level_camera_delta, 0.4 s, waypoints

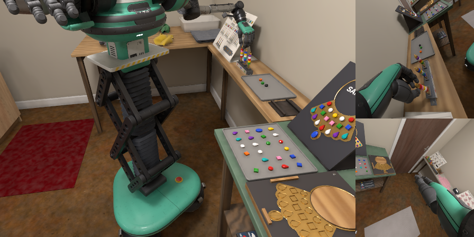R -225 71 418, 0 100 0, 70 0 -72, 30, tips 55 104 74, 27 143 97, 5 153 102, -18 145 97, -40 123 85. L 370 415 1388, 0 100 0, -44 0 90, 10, tips 14 -34 124, 22 -62 126, 4 -55 124, -13 -54 122, -28 -56 109. Base. Camera 1334, -2 55 84, 100 4 0

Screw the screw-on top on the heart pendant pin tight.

R499500500500500500499i500500500m500500499r500500500l500500500 L498501501500442500515t501507501i499495500m500489501r500487500l500487500 B500500500
